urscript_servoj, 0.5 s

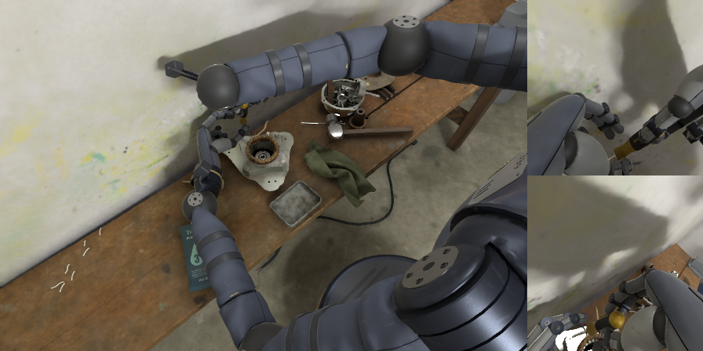R joints 82 -21 -87 45 43 -112 127, 593 91 193, 14 -5 -99, 40 -91 11, 15, tips 15 31 124, 24 62 125, 6 61 125, -10 42 59, -22 41 53. L joints 20 29 -25 80 130 -33 -15, 601 109 148, 6 -100 -6, -99 -5 -14, 31, tips 15 -24 124, 24 -69 125, 6 -70 125, -10 -40 66, -21 -39 60. Torso joints 626. Base. Camera 137 405 783, 41 -33 -85, -66 -75 -3
servoj([1.4267, -0.3749, -1.5241, 0.7816, 0.7554, -1.9606, 2.2224]) # right
rq_move(214) # right
set_thumb([0.015, 0.031, 0.124]) # right
set_index([0.024, 0.062, 0.125]) # right
set_middle([0.006, 0.061, 0.125]) # right
set_ring([-0.010, 0.042, 0.059]) # right
set_little([-0.022, 0.041, 0.053]) # right
servoj([0.3485, 0.5012, -0.4410, 1.3959, 2.2672, -0.5828, -0.2620]) # left
rq_move(173) # left
set_thumb([0.015, -0.024, 0.124]) # left
set_index([0.024, -0.069, 0.125]) # left
set_middle([0.006, -0.070, 0.125]) # left
set_ring([-0.010, -0.040, 0.066]) # left
set_little([-0.021, -0.039, 0.060]) # left
set_torso([0.626])
set_base([0.000, 0.000, 0.0000])

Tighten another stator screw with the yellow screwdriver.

rq_move(254) # right
set_thumb([0.015, 0.036, 0.123]) # right
set_index([0.023, 0.060, 0.124]) # right
set_middle([0.006, 0.058, 0.124]) # right
set_ring([-0.010, 0.042, 0.058]) # right
servoj([0.3485, 0.4817, -0.4535, 1.4057, 2.2494, -0.5528, -0.2571]) # left
rq_move(172) # left
set_index([0.023, -0.069, 0.125]) # left
set_middle([0.006, -0.069, 0.125]) # left
set_ring([-0.010, -0.040, 0.065]) # left
set_base([0.000, 0.000, 0.0003])
